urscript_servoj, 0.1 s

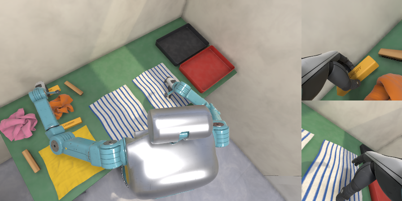R joints 40 29 -39 131 20 -107 50, 449 -148 937, 0 0 -100, 100 0 0, 96, tips 15 -12 123, 21 106 124, 4 106 125. L joints 35 51 0 65 41 -58 5, 554 618 884, 8 4 -100, -91 -40 -9, 32, tips 15 -21 124, 21 -68 126, 4 -69 125. Torso joints 298. Base. Camera -17 192 1939, 36 -19 -91, -19 -97 13
servoj([0.7006, 0.4975, -0.6892, 2.2820, 0.3413, -1.8737, 0.8795]) # right
rq_move(0) # right
set_thumb([0.015, -0.012, 0.123]) # right
set_index([0.021, 0.106, 0.124]) # right
set_middle([0.004, 0.106, 0.125]) # right
servoj([0.6058, 0.8882, -0.0082, 1.1429, 0.7154, -1.0135, 0.0955]) # left
rq_move(170) # left
set_thumb([0.015, -0.021, 0.124]) # left
set_index([0.021, -0.068, 0.126]) # left
set_middle([0.004, -0.069, 0.125]) # left
set_torso([0.298])
set_base([0.000, 0.000, 0.0000])

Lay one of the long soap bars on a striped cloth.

servoj([0.7000, 0.4981, -0.6890, 2.2828, 0.3413, -1.8735, 0.8796]) # right
servoj([0.5627, 0.9102, 0.0108, 1.3009, 0.6927, -1.1103, 0.1979]) # left
rq_move(210) # left
set_thumb([0.016, -0.039, 0.120]) # left
set_index([0.020, -0.056, 0.123]) # left
set_middle([0.004, -0.064, 0.124]) # left
set_base([0.000, 0.000, 0.0001])
